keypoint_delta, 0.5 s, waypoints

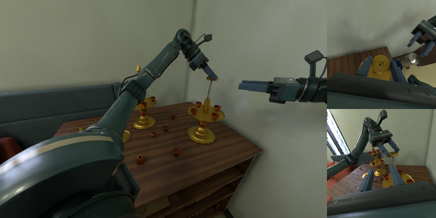R 289 103 386, -75 8 66, 66 0 75, 44. L 225 96 516, 72 68 -11, -14 -1 -99, 51. Base. Head 49 27. Camera 444, 0 46 89, 100 0 0

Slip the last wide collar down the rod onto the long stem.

R500500500 L499541499503500513498499494 B500500500 E499500
